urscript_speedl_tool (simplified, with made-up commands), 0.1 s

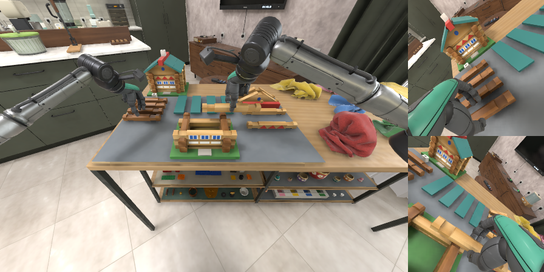R 94 240 413, 0 100 0, 1 0 100, 19, tips 15 30 124, 24 64 125, 6 65 125, -10 42 56, -22 42 51. L -275 312 498, 1 100 -1, 0 -1 -100, 32, tips 14 -23 124, 24 -71 125, 7 -70 125, -10 -40 66, -22 -39 59. Base. Head 0 29. Camera 377, 0 68 73, 100 0 0

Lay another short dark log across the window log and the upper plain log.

right: speedl(in_tool([0.207, 0.019, 0.026, 0.00, 0.00, 0.00]), a=5)
right: rq_move(245)
right: set_thumb([0.004, 0.011, -0.001])
right: set_index([0.000, 0.000, 0.000])
right: set_middle([0.000, 0.000, 0.000])
right: set_ring([0.000, 0.000, 0.000])
right: set_little([0.000, 0.000, 0.000])
left: speedl(in_tool([0.000, 0.000, 0.000, 0.00, 0.00, 0.00]), a=5)
left: rq_move(169)
left: set_thumb([0.000, 0.000, 0.000])
left: set_index([0.000, 0.000, 0.000])
left: set_middle([0.000, 0.000, 0.000])
left: set_ring([0.000, 0.000, 0.000])
left: set_little([0.000, 0.000, 0.000])
set_base([0.000, 0.000, 0.00])
set_head([0.00, 0.00])
